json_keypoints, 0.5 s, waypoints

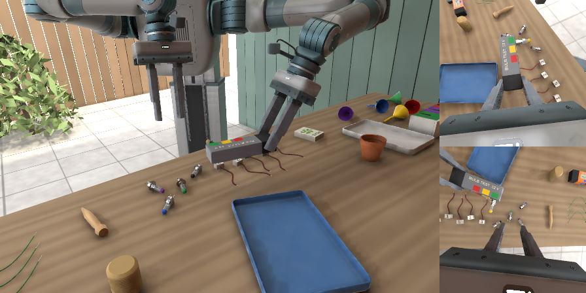R 593 180 190, 21 7 -98, 68 -73 9, 44. L 562 405 119, 26 -42 -87, -85 -53 0, 48. Camera 1232 487 416, -87 -26 -41, -26 96 -6
{"right": {"points": [568.2, 170.6, 307.3, 571.8, 202.9, 187.4, 614.8, 156.3, 193.1]}, "left": {"points": [530.9, 454.9, 223.1, 533.6, 386.8, 118.7, 591.0, 422.4, 118.8]}}

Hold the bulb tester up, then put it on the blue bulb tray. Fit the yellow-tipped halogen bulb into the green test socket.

{"right": {"points": [564.3, 64.7, 311.3, 566.9, 96.2, 191.3, 609.8, 49.6, 196.8]}, "left": {"points": [563.4, 465.3, 219.9, 541.9, 402.5, 115.9, 599.0, 409.2, 116.0]}}
